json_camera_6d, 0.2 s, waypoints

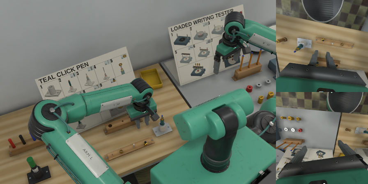R 372 -116 1380, 5 67 74, -79 48 -38, 110. L 18 131 1352, 4 66 75, -92 32 -23, 28. Camera 2035, -5 -67 -74
{"right": {"position": [0.372, -0.116, 1.380], "rotation": [0.612, 0.564, -0.554, -0.789, 0.482, -0.381], "gripper": 0.110}, "left": {"position": [0.018, 0.131, 1.352], "rotation": [0.395, 0.679, -0.619, -0.917, 0.323, -0.232], "gripper": 0.028}}

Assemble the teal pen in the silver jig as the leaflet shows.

{"right": {"position": [0.372, -0.117, 1.380], "rotation": [0.612, 0.565, -0.553, -0.789, 0.483, -0.380], "gripper": 0.110}, "left": {"position": [-0.019, 0.167, 1.354], "rotation": [0.394, 0.669, -0.630, -0.918, 0.319, -0.236], "gripper": 0.028}}
